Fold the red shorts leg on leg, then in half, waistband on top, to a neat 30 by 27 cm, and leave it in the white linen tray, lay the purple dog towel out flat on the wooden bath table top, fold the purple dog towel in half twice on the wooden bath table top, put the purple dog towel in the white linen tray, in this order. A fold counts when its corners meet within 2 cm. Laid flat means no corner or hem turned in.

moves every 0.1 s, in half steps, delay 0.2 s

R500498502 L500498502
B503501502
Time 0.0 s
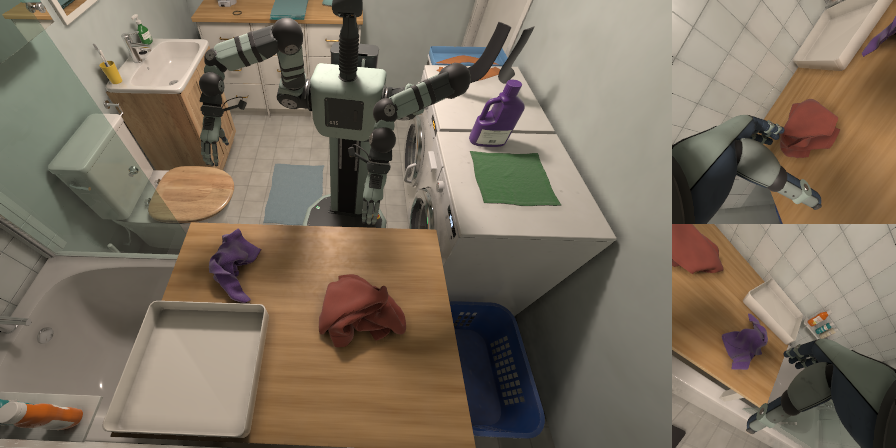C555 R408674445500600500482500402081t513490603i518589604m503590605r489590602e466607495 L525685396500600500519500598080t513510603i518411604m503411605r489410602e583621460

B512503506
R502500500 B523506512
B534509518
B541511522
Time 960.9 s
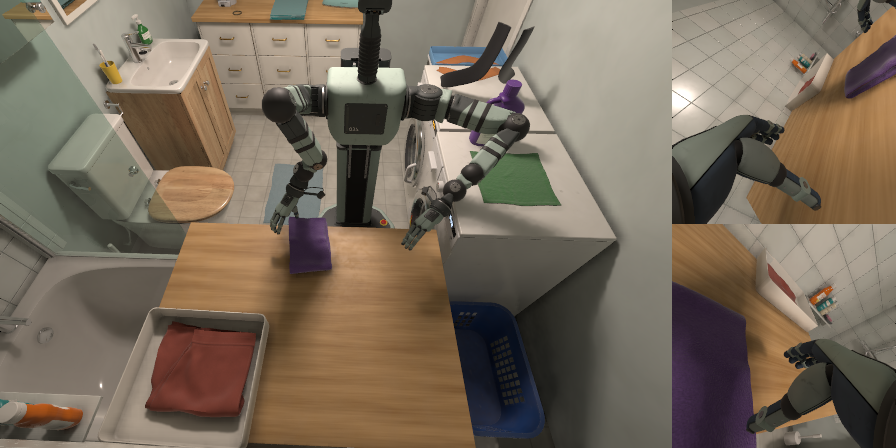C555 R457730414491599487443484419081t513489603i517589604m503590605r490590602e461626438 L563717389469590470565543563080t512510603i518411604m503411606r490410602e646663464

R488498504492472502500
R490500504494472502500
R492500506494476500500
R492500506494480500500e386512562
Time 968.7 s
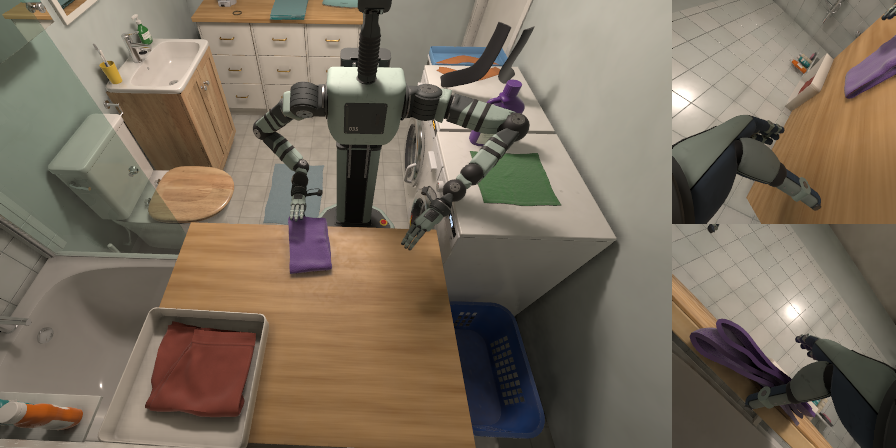C555 R467746427501558419501419442081t526502604i521616586m503623591r486617587e425713526 L563717389469590470565543563080t512510603i518411604m503411606r490410602e646663463

hold
hold
R502498502
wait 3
Rt491485498
Rt490494500
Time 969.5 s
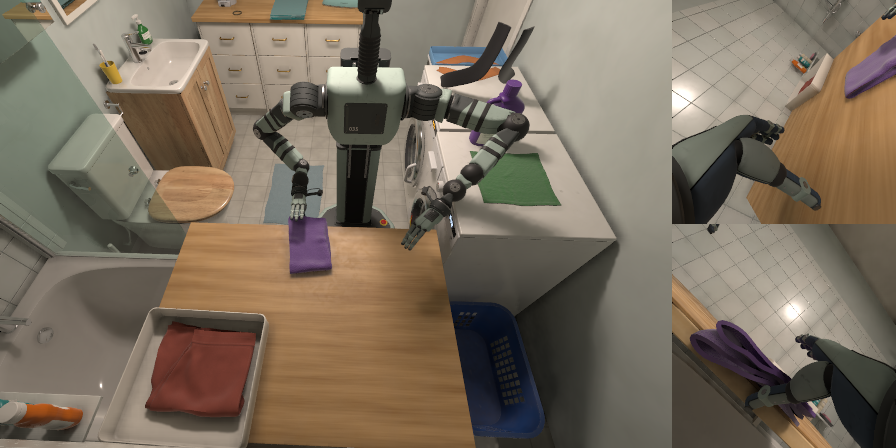C555 R467746427501558419500419442081t526502604i521616586m503623591r486617587e425713526 L563717389469590470565543563080t512510603i518411604m503411606r490410602e646663463

Rt491501501
Rt497522502
Rt501533502
Rt502528501
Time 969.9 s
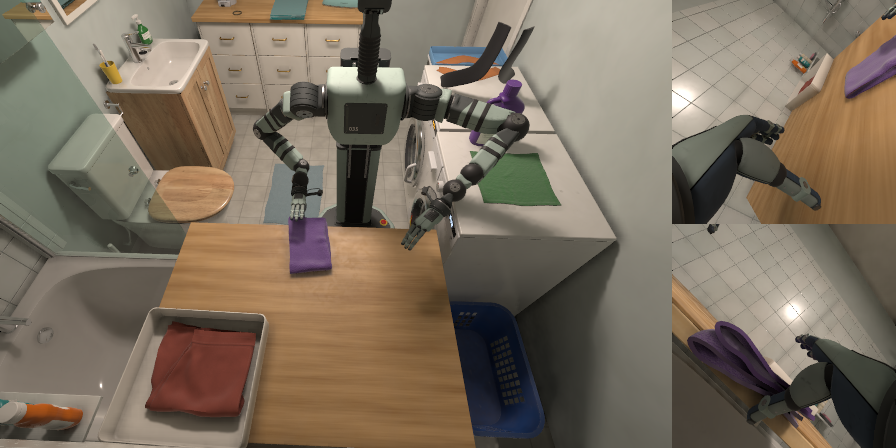C555 R467746427501558419500419442081t515501605i521616586m503623591r486617587e425713526 L563717389469590470565543563080t512510603i518411604m503411606r490410602e646663463

Rt501518499
Rt497506499
Rt496497499
Rt497497500
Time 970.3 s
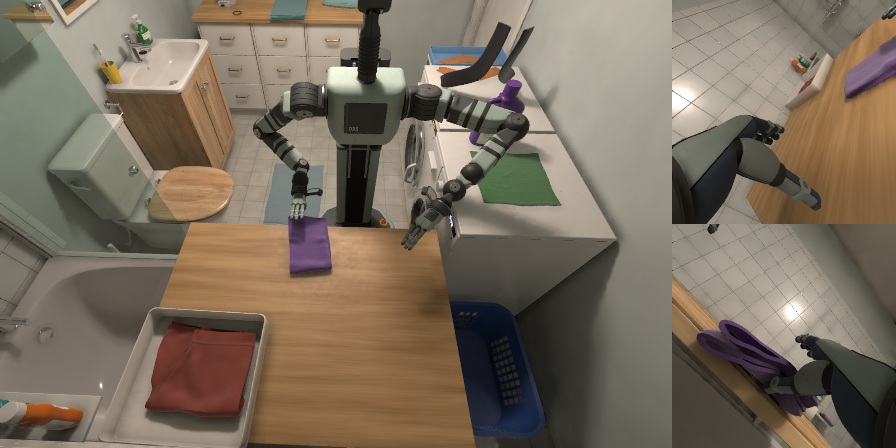C555 R467746427501558419500419442080t516527606i521616586m503623591r486617587e425713526 L563717389469590470565543563080t512510603i518411604m503411606r490410602e646663463

Rt499498500
Rt501499500
Rt501500500
Rt502500500i499495506m500494505r501495504
Ri498494506m500485510r502486510
Ri498489509m500482512r503484512
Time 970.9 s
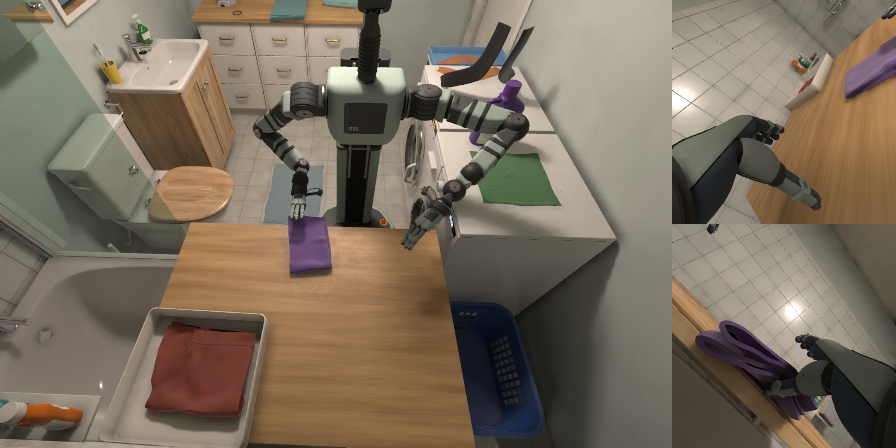C555 R467746427501558419500419442080t515526606i521615587m503622592r486616588e425713526 L563717389469590470565543563080t512510603i518411604m503411606r490410602e646663463

Ri498484510m500482510r501483510
Ri500483510m499481508r500482508
Rt501500500i500482508m499480506r499481507
Ri500482506m499480504r500481505
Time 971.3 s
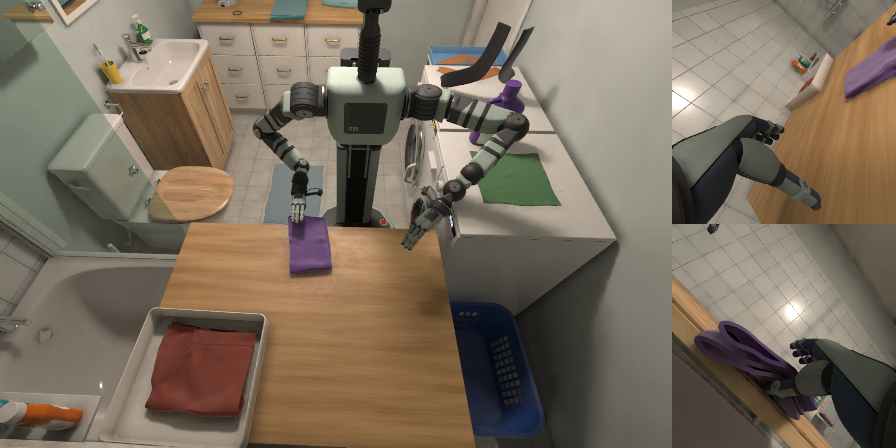C555 R467746427501558419501419442060t516527606i519599599m503600606r488595601e425713526 L563717389469590470565543563080t512510603i518411604m503411606r490410602e646663463

Ri499481504m500480502r501481503
Ri499481503m501480501r501482501
Ri499482501m501480499r501486499
Ri499483500m501482497r501490498
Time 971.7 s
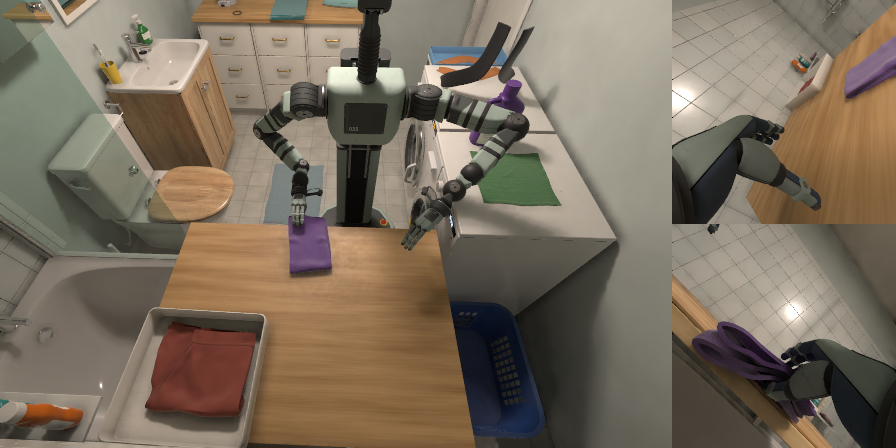C555 R467746427501558419501419442036t516526606i519576606m503574610r488572606e425713526 L563717389469590470565543563080t512510603i518411604m503411606r490410602e646663463

Ri499484499m500487497r501493498
Rm500492497r500494497
Rr500495498
hold
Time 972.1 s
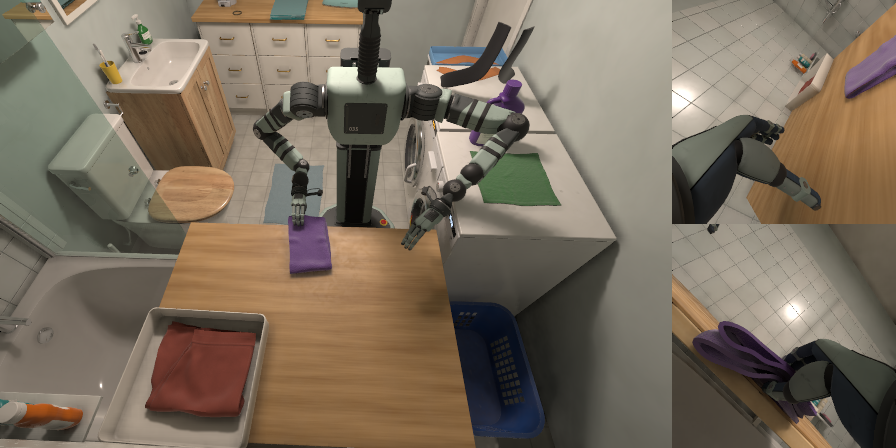C555 R467746427501558419500419442017t517526606i517556606m503556607r489560604e425713526 L563717389469590470565543563080t512510603i518411604m503411606r490410602e646663463

hold
Rt497504499i500498500m500497500r500498500
Rt496509499i500494500m500494500r500494500
hold
Rt498508499i500493500m500493499r500494500
Rt498504498i500492499m500492498r500494499
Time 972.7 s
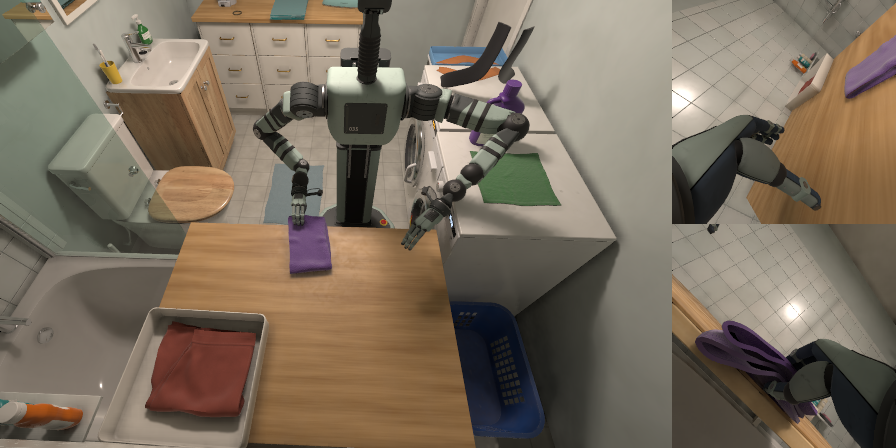C555 R467746427501558419500419442011t514529606i517553606m503552607r489554603e425713526 L563717389469590470565543563080t512510603i518411604m503411606r490410602e646663463

Ri500490499m500491498r500494500
Ri500495498m501491498r500494500
Rm501494498r500495500
Rt499513496i500492497r500493500
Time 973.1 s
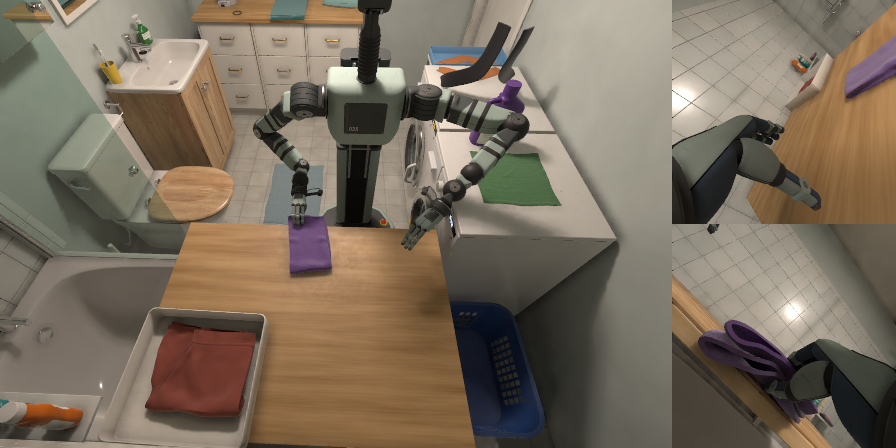C555 R467746427501558419500419442009t514527606i517549607m503549607r489548602e425713526 L563717389469590470565543563080t512510603i518411604m503411606r490410602e646663463

Rt500519494i500488496m500495496
Rt501524492i499485495m501493496
hold
hold
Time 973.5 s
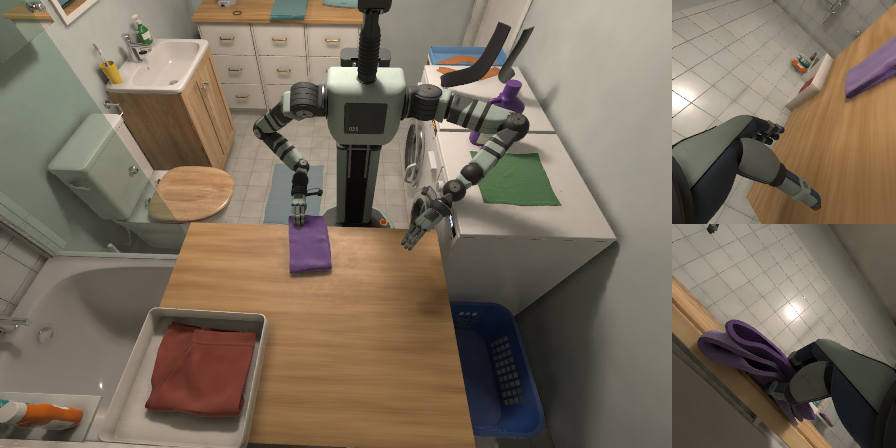C555 R467746427501558419500419442007t514528606i518548606m503548606r489542604e425713526 L563717389469590470565543563080t512510603i518411604m503411606r490410602e646663463

Rm500492496
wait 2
R498494500502500500500
R498486496506498500500
R498480492510498500500
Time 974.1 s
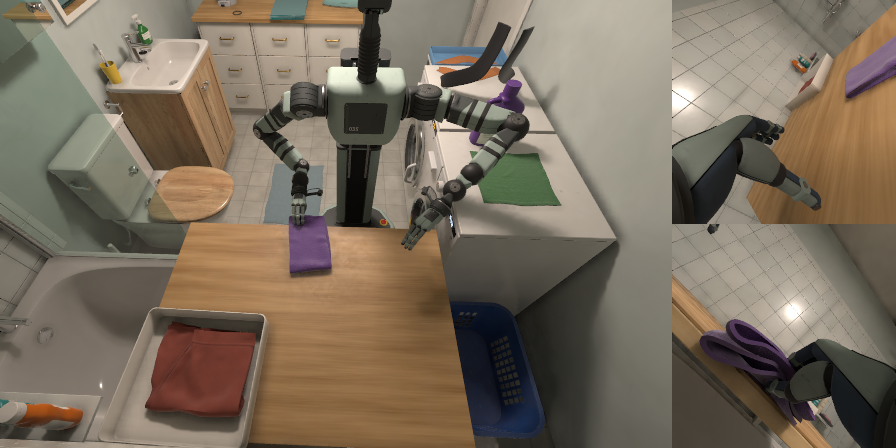C555 R467746427501559419501419442007t514529606i517548607m503548607r489541604e424713525 L563717389469590470565543563080t512510603i518411604m503411606r490410602e646663463

R496472490512498502500
R495468486514496501500
R493466482516494499500
R491466480516494501500
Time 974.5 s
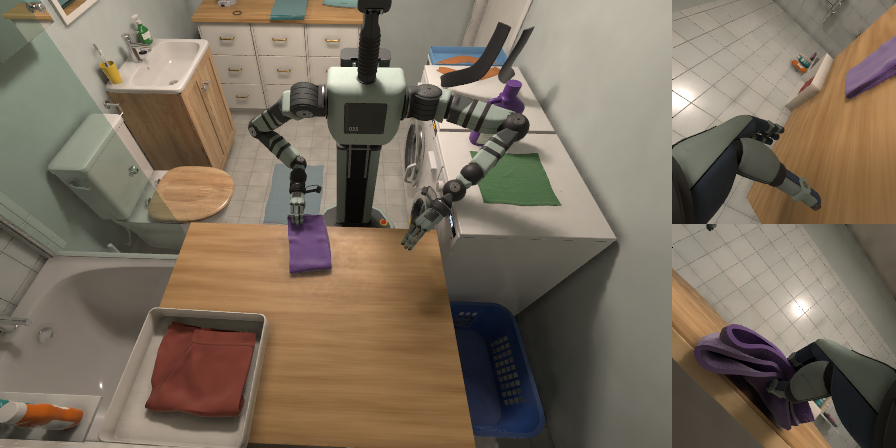C555 R466741424502566425502425434006t514529606i517548607m503548606r489540603e419708522 L563717389469590470565543563080t512510603i518411604m503411606r490410602e646663463

R489468482516492503500
R487470480514492503500
R485470479514492501500
R481472479516490501500
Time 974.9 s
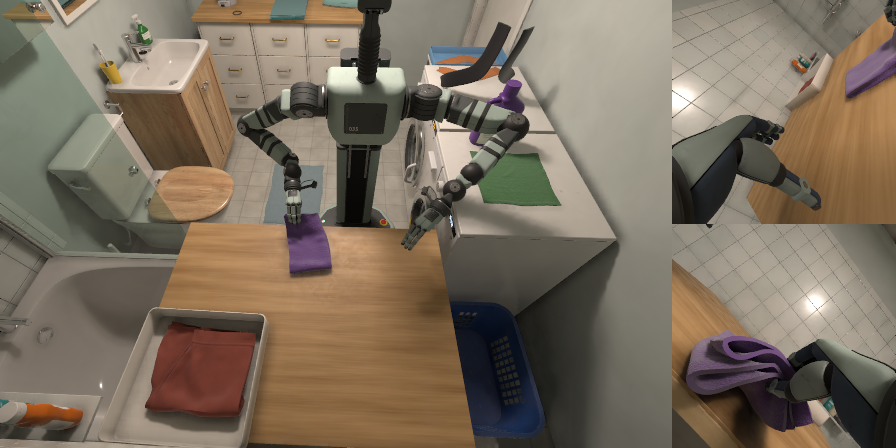C555 R464734420505574433507433426006t515529606i517548606m503548606r489540603e410699515 L563717389469590470565543563080t512510603i518411604m503411606r490410602e646663463

R479474479516490501500e460416458
R477474477516492501500e468410459
R477476477516494503500e472394447
R477480479514494503500e482392441
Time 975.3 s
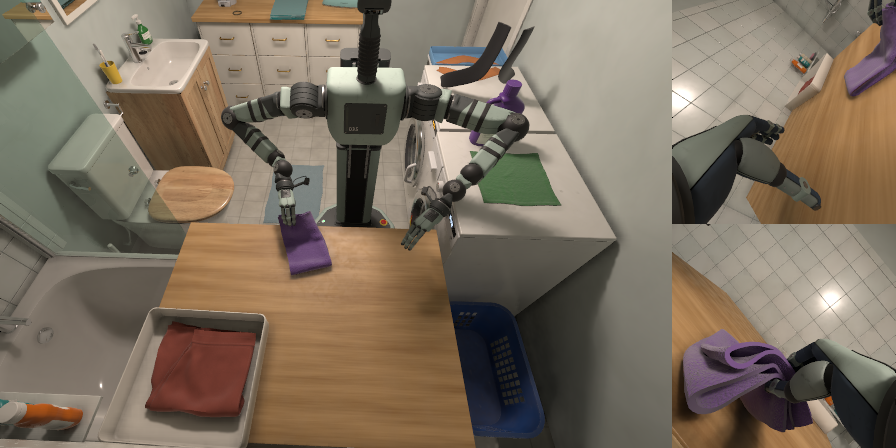C555 R460728414509582443513443419006t515529606i517548606m503548606r489540603e402681505 L563717389469590470565543563080t512510603i518411604m503411606r490410602e646664463

R479484481512494502500t500522491i499486495e492396442
R483488485510496502500
R490492490508496500500
hold
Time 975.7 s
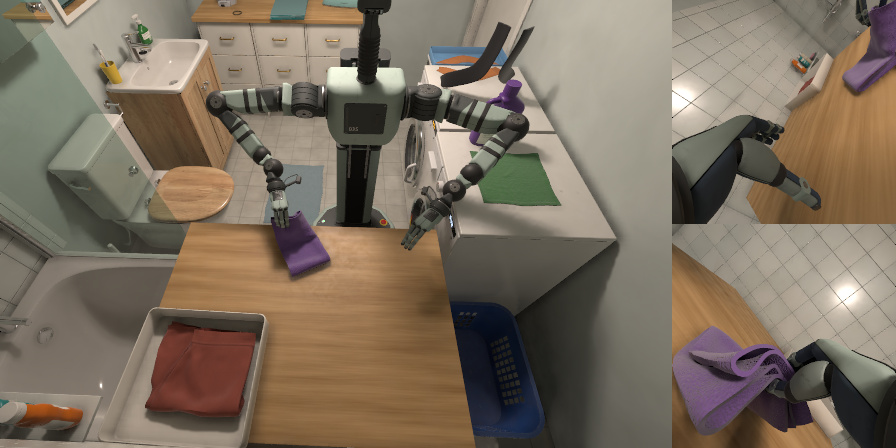C555 R455725410509587452518451415006t515528606i517547606m503547606r489540603e400660493 L563717389469590470565543563080t512510603i518411604m503411606r490410602e646663463

hold
R498498504
hold
R500498502
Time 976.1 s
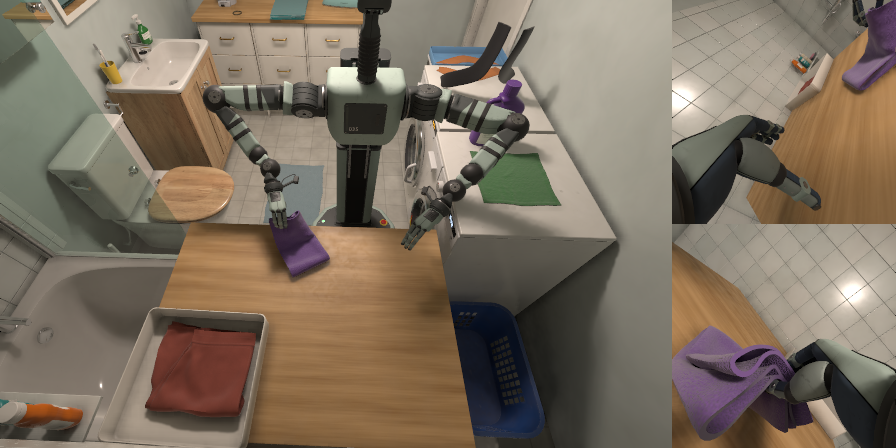C555 R455724409511588453518452414006t515528606i517547606m503547606r489540603e400656491 L563717389469590470565543563080t512510603i518411604m503411606r490410602e646663463

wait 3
R500492498
R500486490500500502500
R497478480502500502500
R497472474
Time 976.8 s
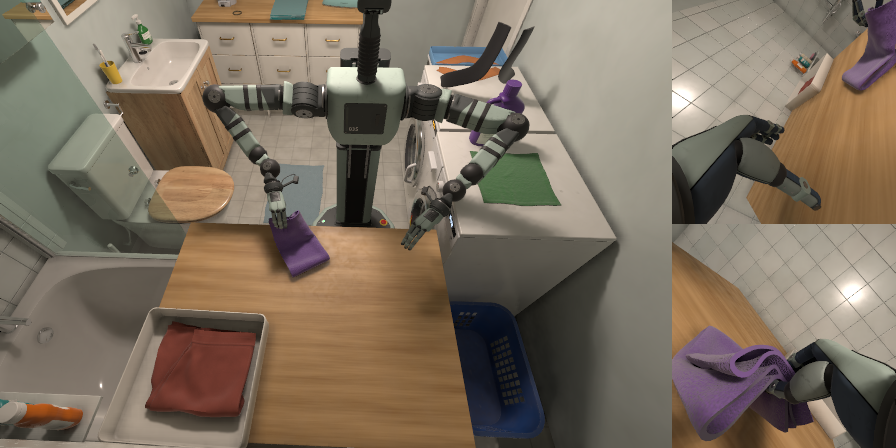C555 R455723408510588453518452414006t515528606i517547606m503547606r489540603e401654491 L563717389469590470565543563080t512510603i518411604m503411606r490410602e646663463

R497466470502500500500
R495462466504500502500
R495460464504500502500
R495460464
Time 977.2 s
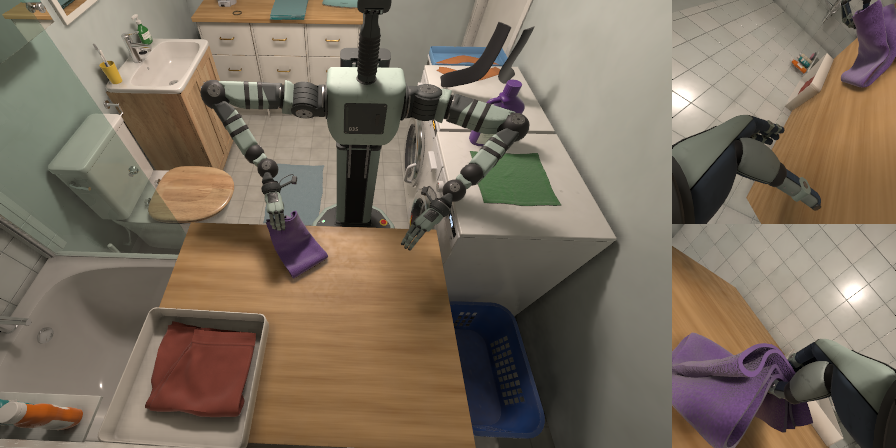C555 R454718403510588454519453414006t515528606i517547606m503547606r489540603e402648488 L563717389469590470565543563080t512510603i518411604m503411606r490410602e646663463

R495458464502502500500e519458479
R495458466502504500500e521460481
R493458468500506500500e521464483
R493456468498506500500
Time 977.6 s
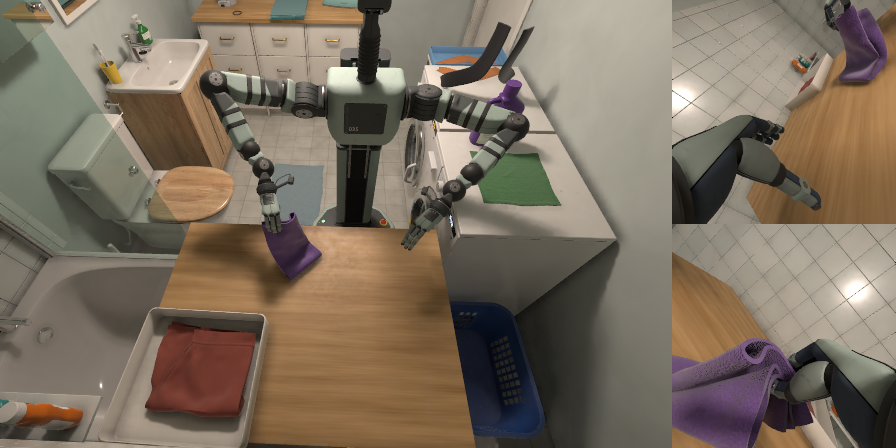C555 R453710394509590456518455412006t515528606i517547606m503547605r489540603e406637482 L563717389469590470565543563080t512510603i518411604m503411606r490410602e646663463

R493456468498508500500
R493456468498508502500
R493456468496508502500
R491456466496510500500
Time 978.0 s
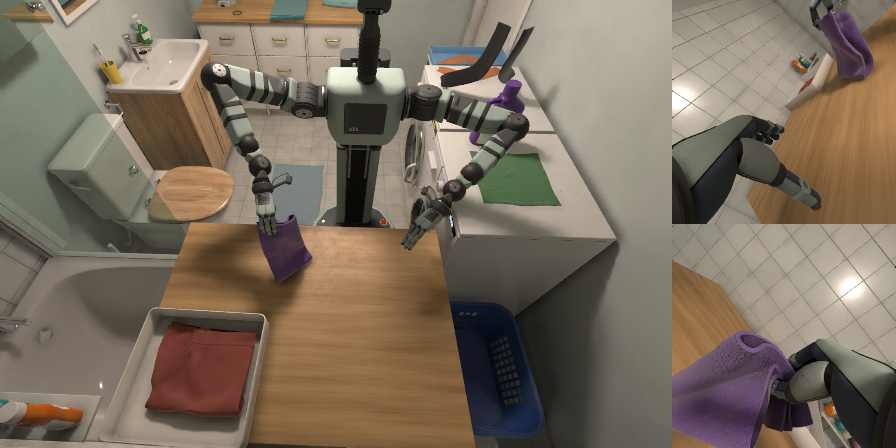C555 R452700386508589456514455412006t514528606i517547606m503547605r489540603e411630480 L563717389469590470565543563080t512510603i518411604m503411606r490410602e646664463

R489458466496510498500
R489460468498508500500
R489464466496506500500
R487464464494506500500
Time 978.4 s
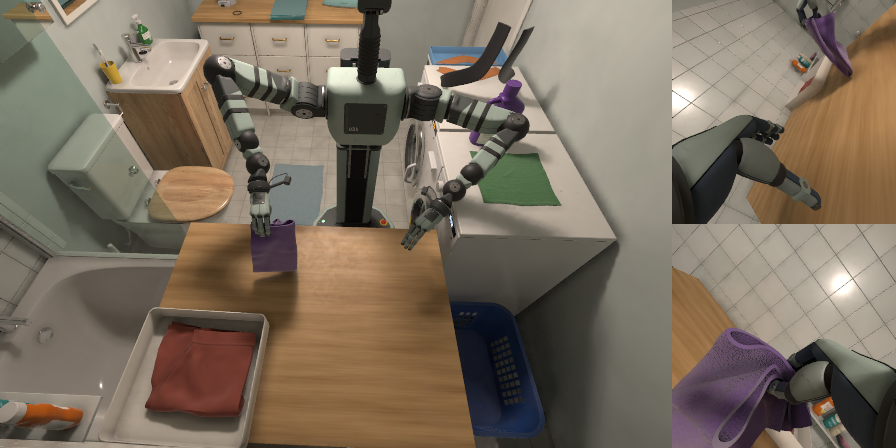C555 R449690378504588453507453412006t514528606i517547606m503547606r489540603e417622476 L563717389469590470565543563080t512510603i518411604m503411606r490410602e646664463

R483466465494504500500
R481464463494504500500
R476466461494504500500
R476468461494504500500
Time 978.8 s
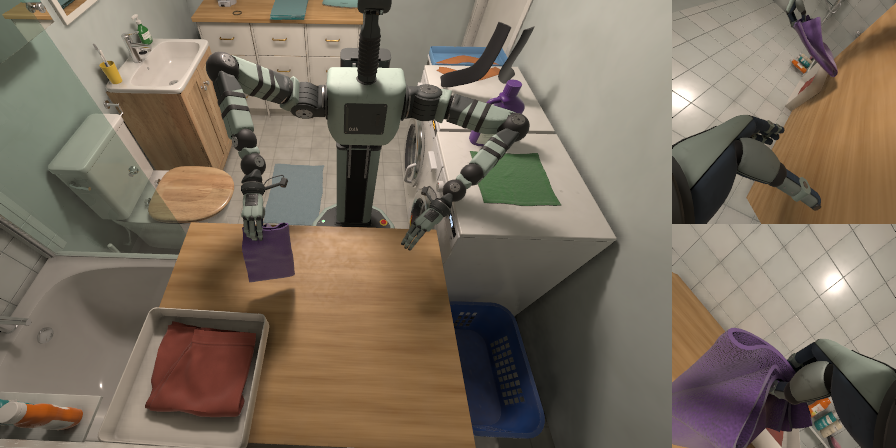C555 R446682369502586449504449414006t514528606i517547606m503547606r489540603e420620473 L563717389469590470565543563080t512510603i518411604m503411606r490410602e646664463

R474472461494502498500
R472478461492502500500
R472484461492504500500
R472488461494504500500
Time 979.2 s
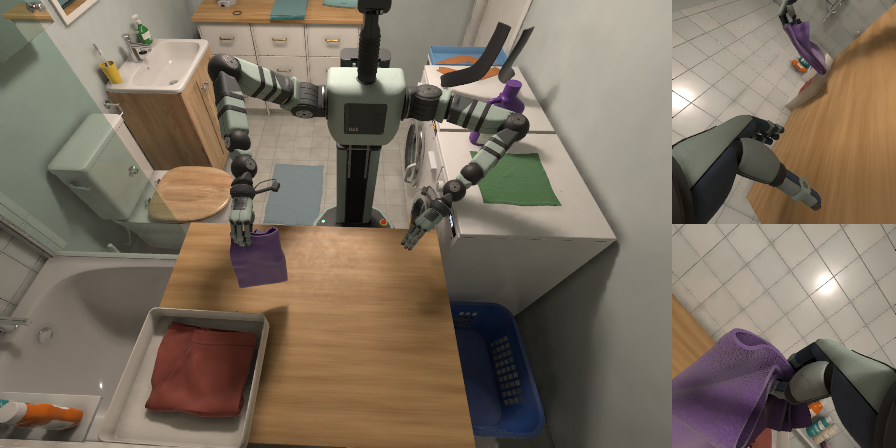C555 R442676361502584446502446416006t514528606i517547606m503547606r489540603e422620470 L563717389469590470565543563080t512510603i518411604m503411606r490410602e646664464

R472492461494502500500
R472494461494502500500
R470494461494502500500
R468494459492500500500
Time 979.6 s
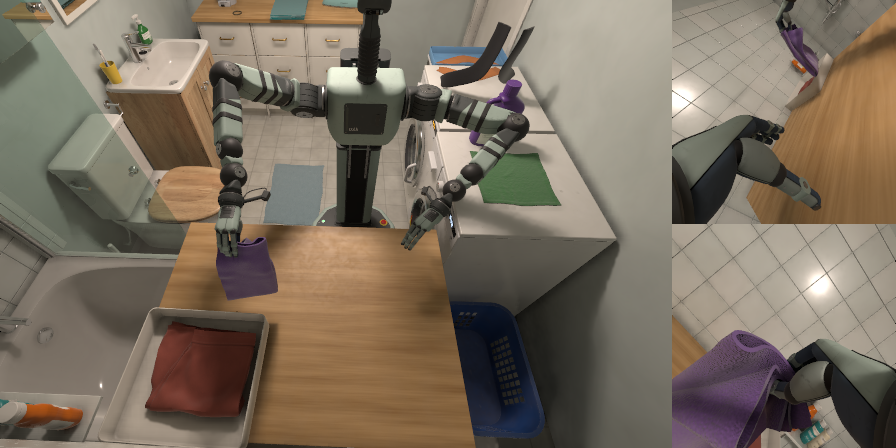C555 R435674350500581442501442419006t514528606i517547606m503547606r489540603e424624463 L563717389469590470565543563080t512510603i518411604m503411606r490410602e646664464

R468496459492500498500
R468498461494502498500
R471496463494502500500
R473496469494502500500
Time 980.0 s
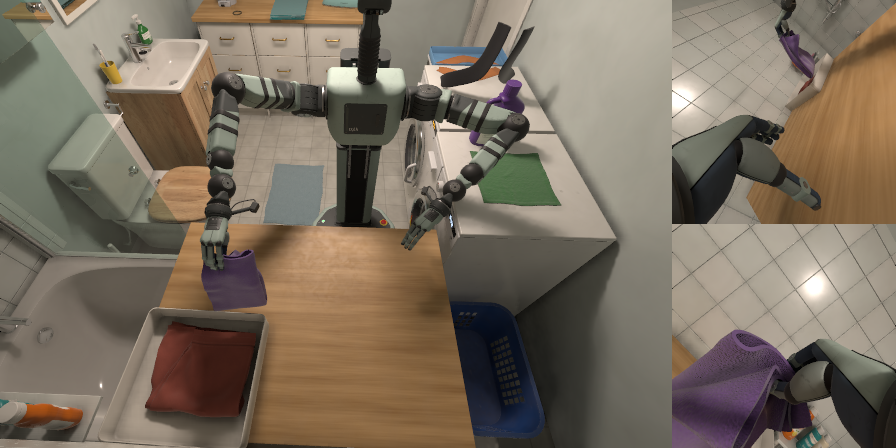C555 R428673340500579438500438421006t514528606i517547606m503547606r489540603e425629456 L563717389469590470565543563080t512510603i518411604m503411606r490410602e646664464

R479498479
R485498487496500500500
R494498494
hold
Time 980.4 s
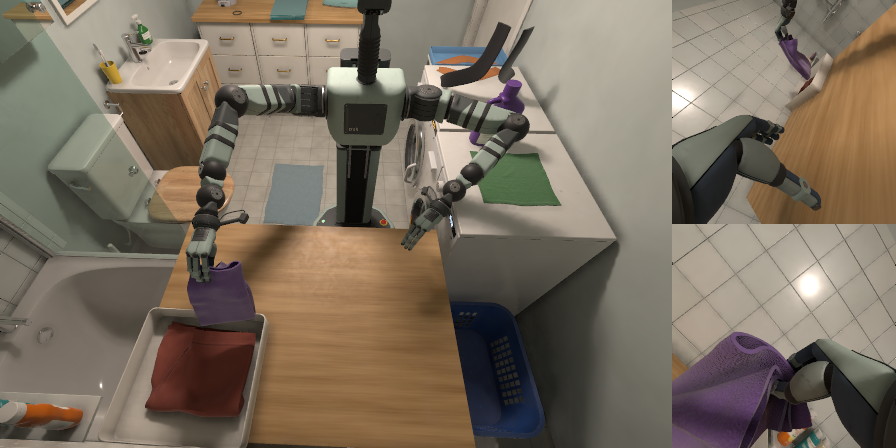C555 R422673334500577436499436423006t514528606i517547607m503547606r489540603e427634451 L563717389469590470565543563080t512510603i518411604m503411606r490410602e646664464

hold
hold
hold
hold
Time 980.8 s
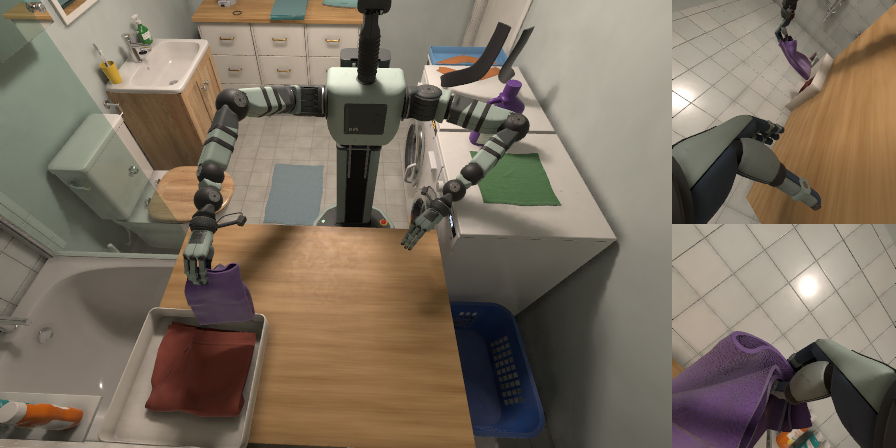C555 R422673333500576435500435424006t514528606i517547607m503547606r489540603e427634451 L563717389469590470565543563080t512510603i518411604m503411606r490410602e646664464

hold
hold
hold
hold
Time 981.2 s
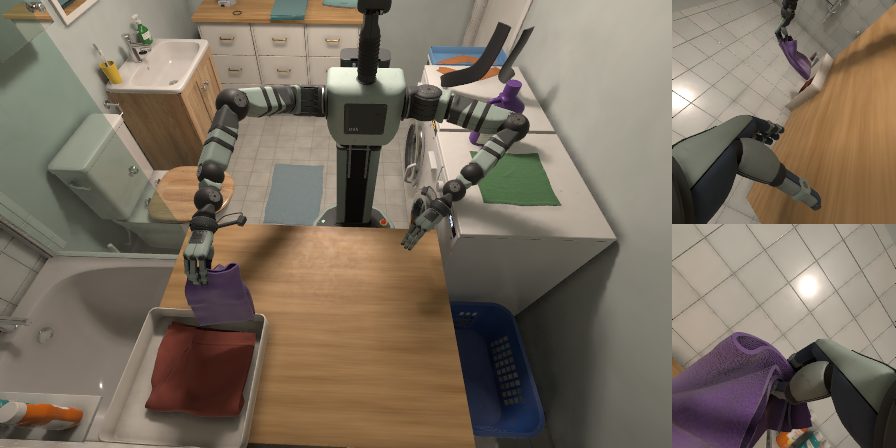C555 R422673333500576435500435424006t514528606i517547607m503547606r489540603e427634451 L563717389469590470565543563080t512510603i518411604m503411606r490410602e646664464

hold
hold
hold
hold
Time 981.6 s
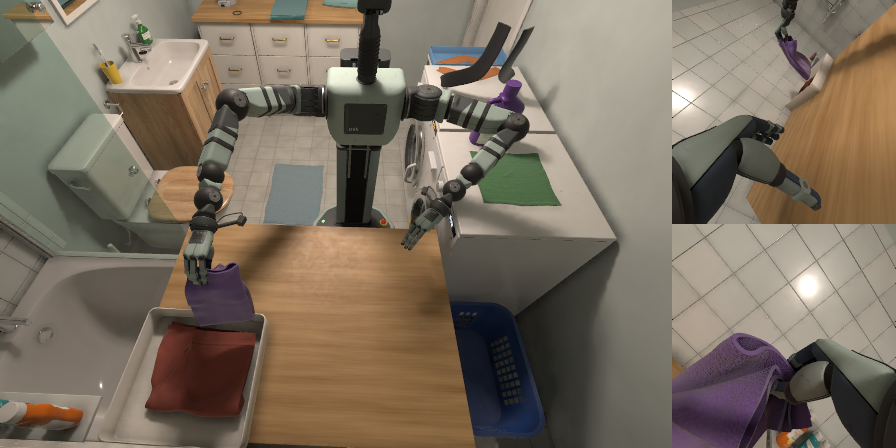C555 R422673333500576435500435424006t514528606i517547607m503547606r489540603e427634451 L563717389469590470565543563080t512510603i518411604m503411606r490410602e646664464

hold
hold
hold
hold
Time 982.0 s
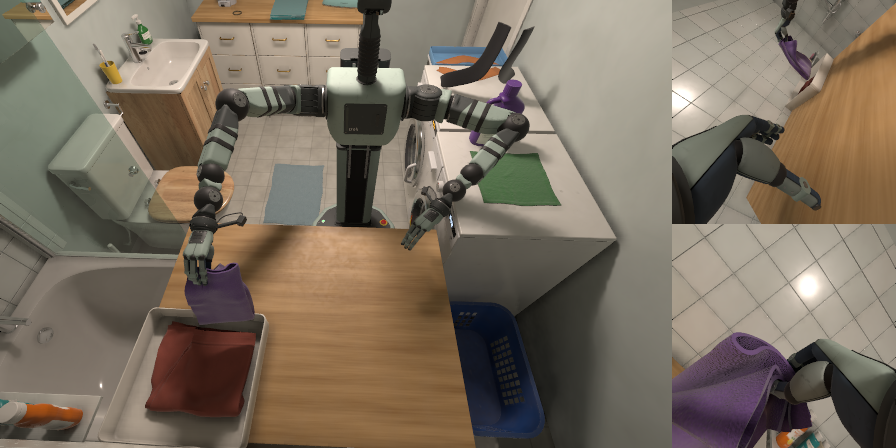C555 R422673333500576435499435424006t514528606i517547607m503547606r489540603e427634451 L563717389469590470565543563080t512510603i518411604m503411606r490410602e646664464

hold
hold
hold
hold
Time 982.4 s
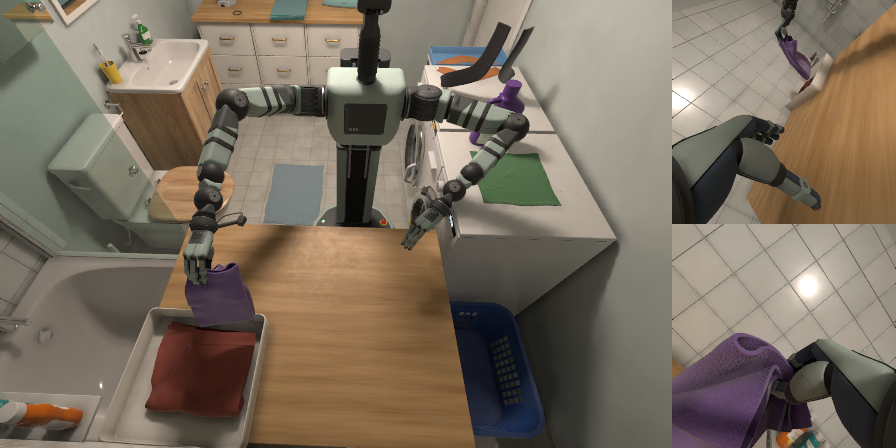C555 R422673333500576435499435424006t514528606i517547607m503547606r489540603e427634451 L563717389469590470565543563080t512510603i518411604m503411606r490410602e646664464

hold
hold
R500496504
R496496506500502500500 B500500501
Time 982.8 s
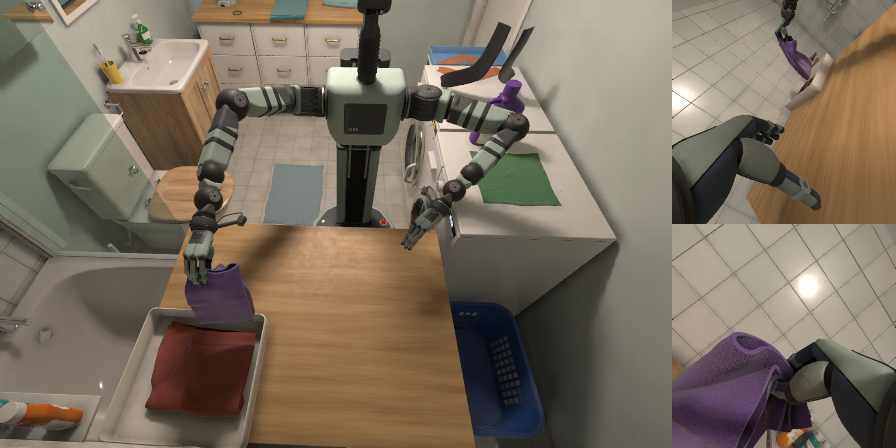C555 R422673333500576435499435424006t514528606i517547607m503547606r489540603e427634451 L563717389469590470565543563080t512510603i518411604m503411606r490410602e646664464

R490498512 B501499504
R485498521500504500500 B502498508
R479496525500504500500 B504497511
R473498531500504500500e479498523 B504497514
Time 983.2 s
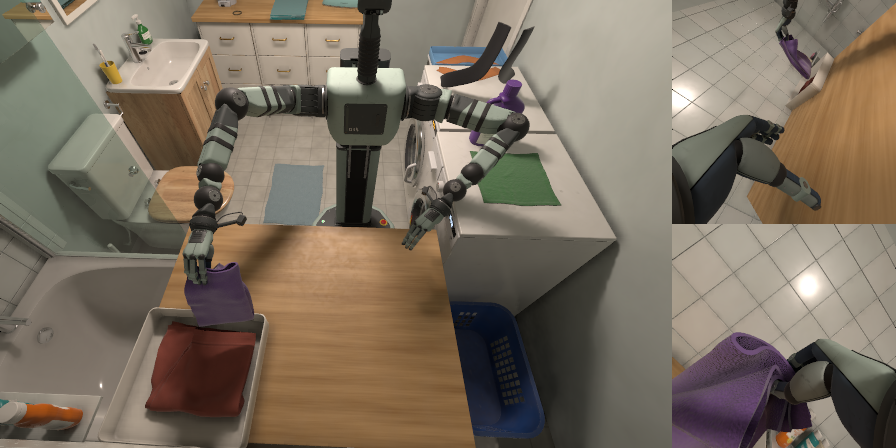C555 R422673333499576435499435424006t514528606i517547607m503547606r489540603e426633451 L564717389470590469564543564080t512510603i518411604m503411606r490410602e646664465

R469498537500506500500e473498530 B505496516
R464498542500508500500 B506496518
R462496546500508500500 B506495520
R461498545500508500500 B506495521
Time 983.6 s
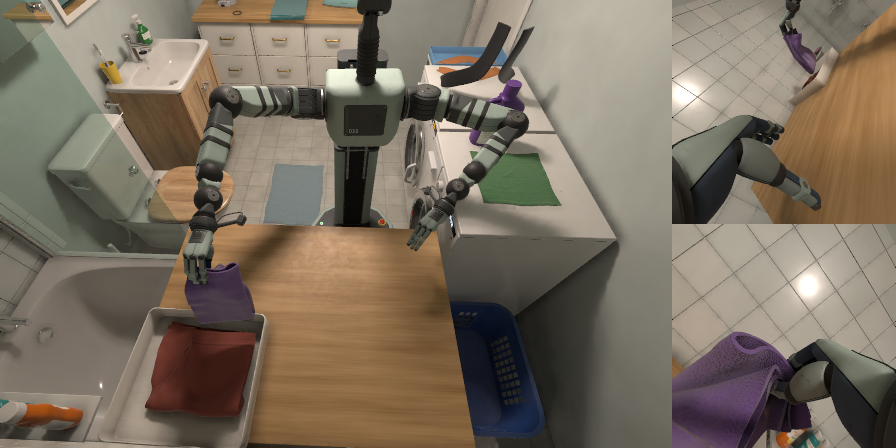C555 R422673333500576435499435424006t514528606i517547607m503547606r489540603e423632451 L568717389471590468561543566080t512510603i518411604m503411606r490410602e646663467

R458498548500508500500 B507495522
R457498550500510500500 B507495522
R461498547500510500500 B506495521
R462498545500508500500 B506495521
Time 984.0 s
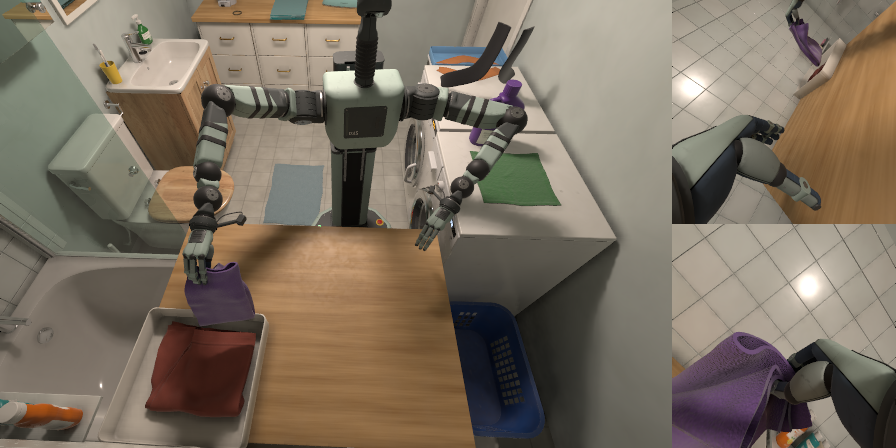C555 R422673333499576435499435424006t514528606i517547607m503547606r489540603e417631451 L574717389473590466556543571080t512510603i518411604m503411606r490410602e647663473

R463496544500506500500 B506495520
R467498540500506500500 B506496518
R471498534500506500500 B505497515
R477498529500506500500 B504497513
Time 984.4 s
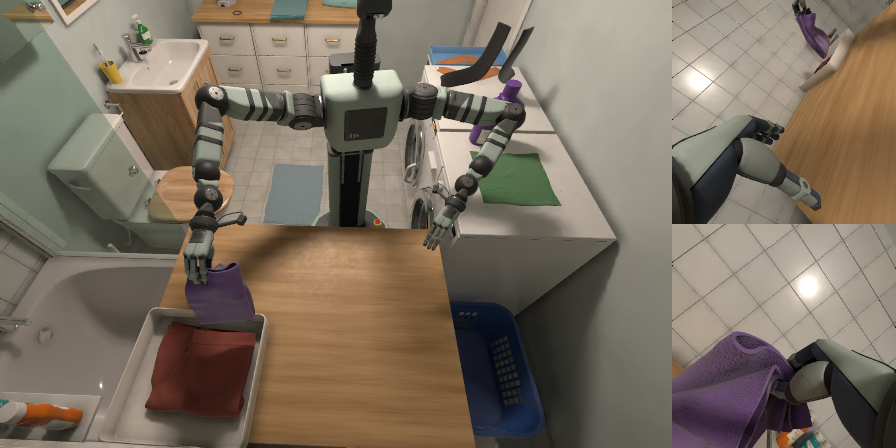C555 R422673333500576435499435424006t514528606i517547607m503547606r489540603e413631450 L580717390475590464552543574080t512510603i518411604m503411606r490410602e648663478

R482496523 B503497511
R487498518500504500500 B502498507
R494498511 B501499504
hold
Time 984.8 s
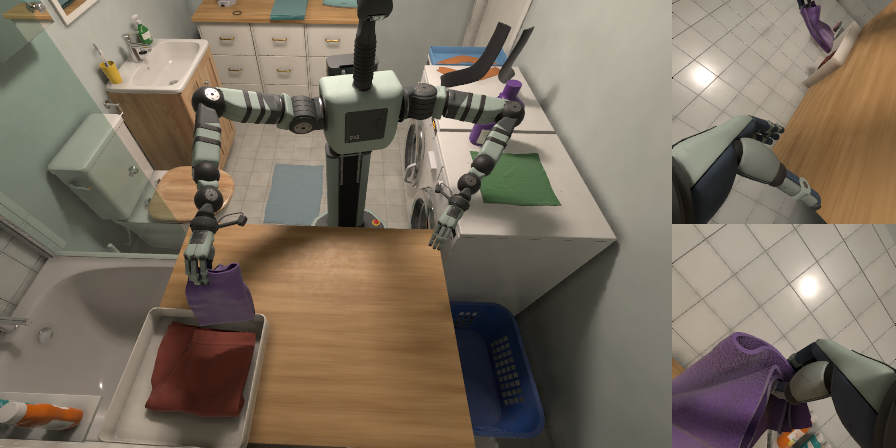C555 R422673333500576435499435424006t514528606i517547607m503547606r489540603e411632450 L583717390477590464549543576080t512510603i518411604m503411606r490410602e648663481

hold
hold
hold
hold
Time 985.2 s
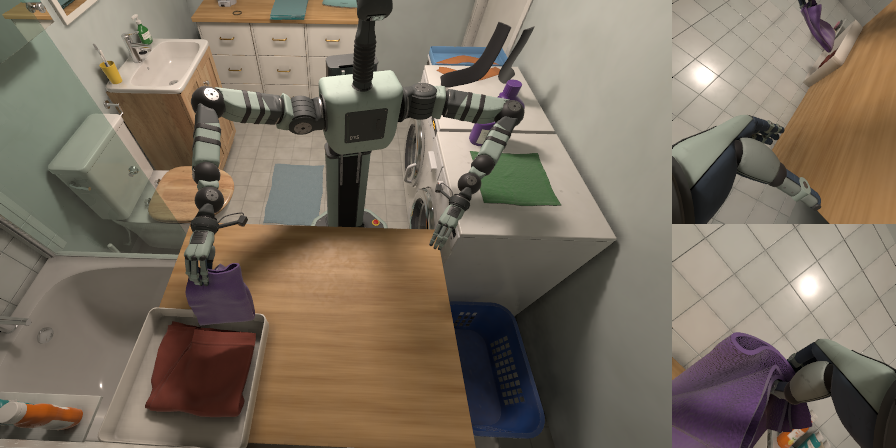C555 R422673332500576435499435424006t514528606i517547607m503547606r489540603e411632450 L583717390477590464549543576080t512510603i518411604m503411606r490410602e648663481

hold
E496499
E479497
E450492
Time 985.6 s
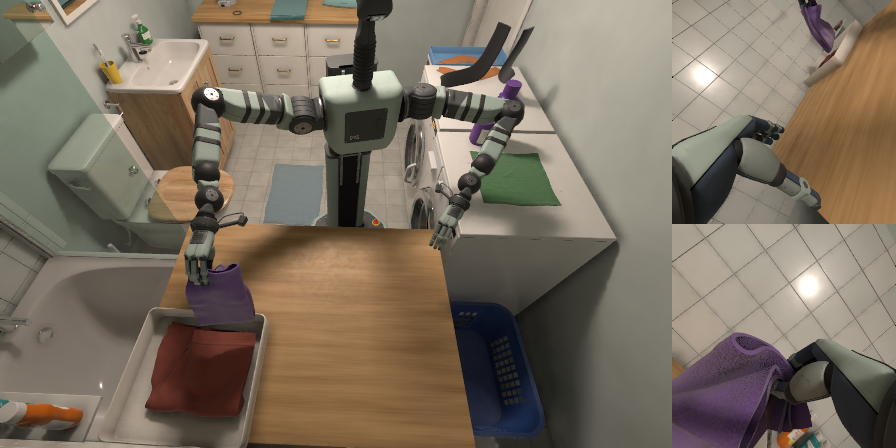C555 R422673332500576435499435424006t514528606i517547607m503547606r489540603e411632450 L583717390477590464549543576080t512510603i518411604m503411606r490410602e648663481

E416487
E387483
E369481
R500498504 E364480
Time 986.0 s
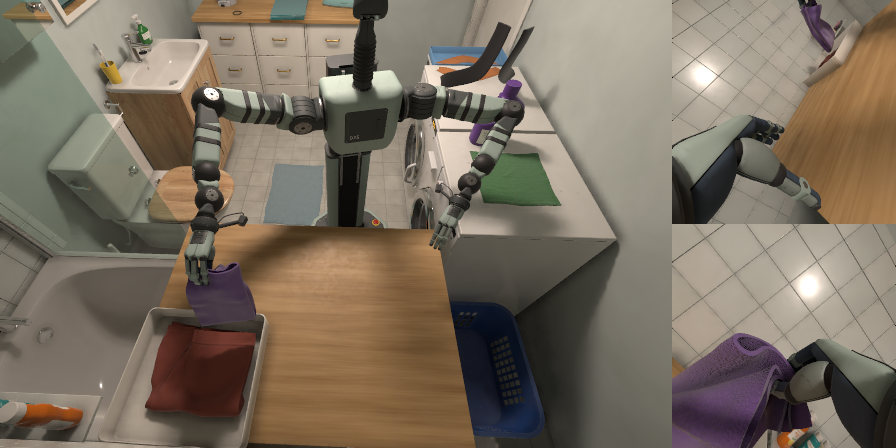C555 R422673332500576435499435424006t514528606i517547607m503547606r489540603e411632450 L583717390477590464549543576080t512510603i518411604m503411606r490410602e648663481

E373481
E396484
E429489
hold
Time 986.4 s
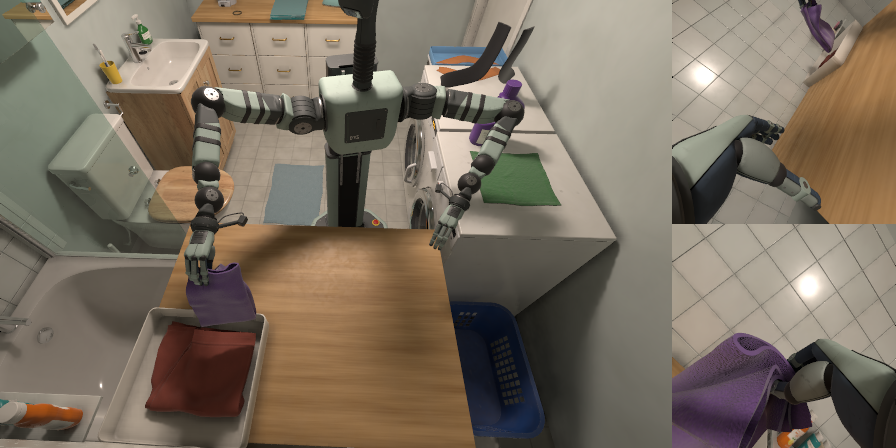C555 R422673333500576435499435424006t514528606i517547607m503547606r489540603e411632450 L583717390477590464549543576080t512510603i518411604m503411606r490410602e648663481

hold
hold
hold
hold
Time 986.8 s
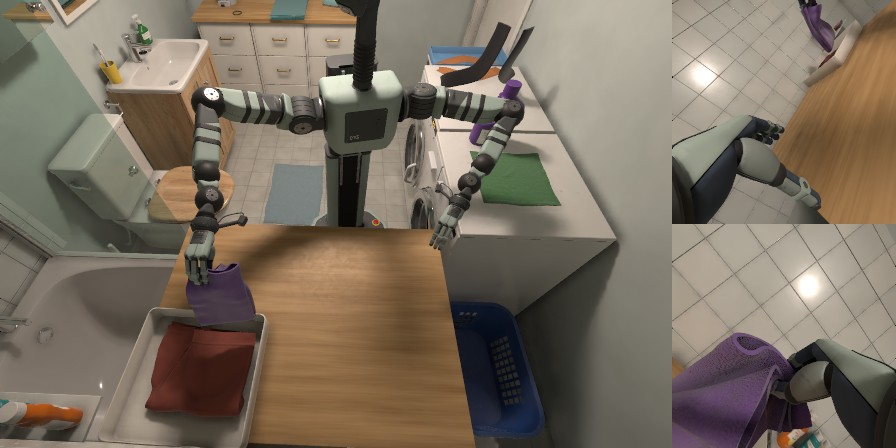C555 R422673333500576435499435424006t514528606i517547607m503547606r489540603e411632450 L583717390477590464549543576080t512510603i518411604m503411606r490410602e648663481

hold
hold
hold
hold
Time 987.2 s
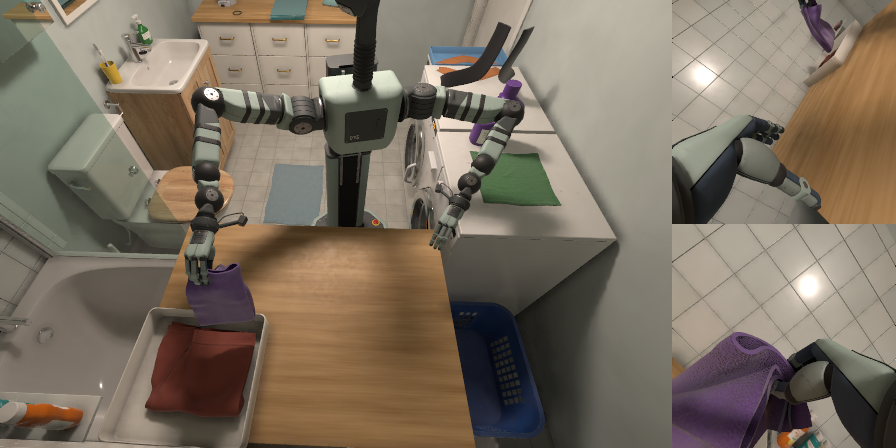C555 R422673333500576435499435424006t514528606i517547607m503547606r489540603e411632450 L583717390477590464549543576080t512510603i518411604m503411606r490410602e648663481

hold
hold
hold
hold
hold
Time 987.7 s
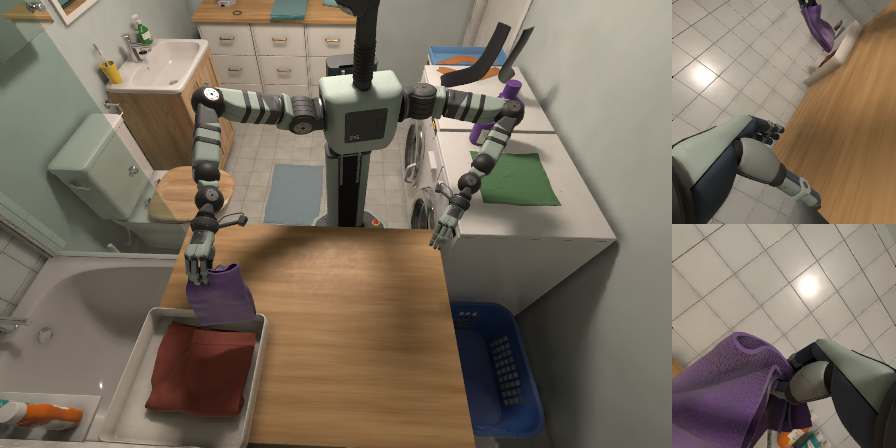C555 R422673333500576435499435424006t514528606i517547607m503547606r489540603e411632450 L583717390477590464549543576080t512510603i518411604m503411606r490410602e648663481

hold
hold
hold
hold
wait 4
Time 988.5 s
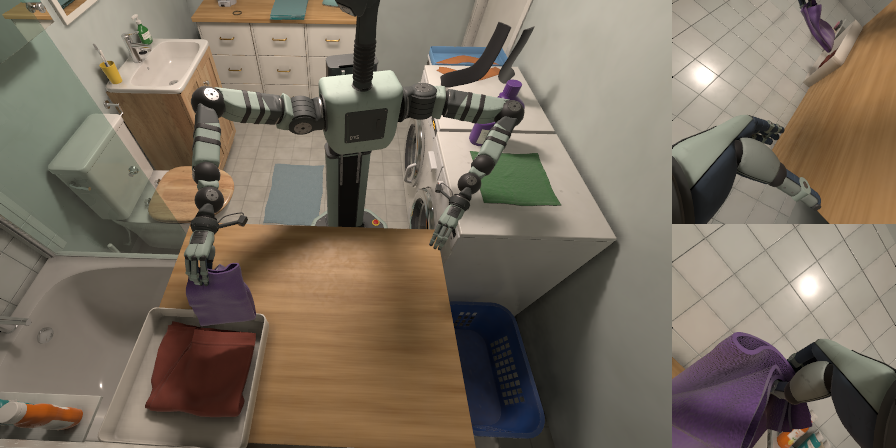C555 R422673333500576435499435424006t514528606i517547607m503547606r489540603e411632450 L583717390477590464549543576080t512510603i518411604m503411606r490410602e648663481

hold
R500498494
R498498484
R496498475
R495498465500502500500
